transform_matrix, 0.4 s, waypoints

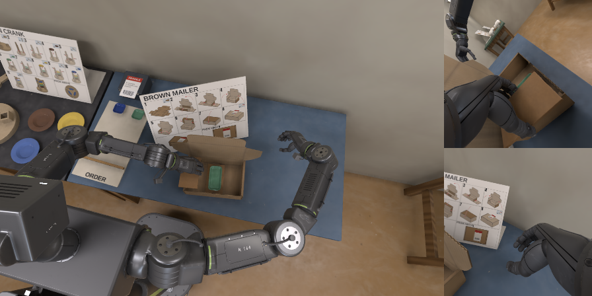R 548 -462 190, -7 50 -86, 97 25 7, 28, tips 13 19 104, 18 60 105, 4 60 105, -10 60 103, -23 62 92. L 374 -137 108, 11 3 -99, -15 99 1, 70, tips 13 2 104, 18 -81 105, 3 -81 105, -11 -81 102, -24 -76 91. Base. Camera 133 -323 1098, 35 8 -93, 25 -97 1
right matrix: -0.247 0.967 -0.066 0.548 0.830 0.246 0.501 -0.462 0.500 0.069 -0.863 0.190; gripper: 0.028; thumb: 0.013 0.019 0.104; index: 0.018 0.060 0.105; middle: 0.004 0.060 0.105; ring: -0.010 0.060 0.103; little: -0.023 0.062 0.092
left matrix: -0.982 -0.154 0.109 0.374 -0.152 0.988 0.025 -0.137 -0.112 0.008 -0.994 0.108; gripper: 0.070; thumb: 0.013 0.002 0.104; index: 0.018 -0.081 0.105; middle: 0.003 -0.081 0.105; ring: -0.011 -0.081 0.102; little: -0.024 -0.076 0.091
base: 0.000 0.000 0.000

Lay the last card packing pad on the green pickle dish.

right matrix: -0.248 0.967 -0.066 0.548 0.829 0.247 0.502 -0.462 0.502 0.070 -0.862 0.191; thumb: 0.013 0.020 0.105; middle: 0.003 0.060 0.105
left matrix: -0.981 -0.153 0.115 0.393 -0.152 0.988 0.021 -0.236 -0.117 0.004 -0.993 0.101; gripper: 0.055; thumb: 0.012 -0.013 0.105; index: 0.017 -0.072 0.106; middle: 0.003 -0.077 0.105; ring: -0.010 -0.079 0.102; little: -0.024 -0.076 0.092
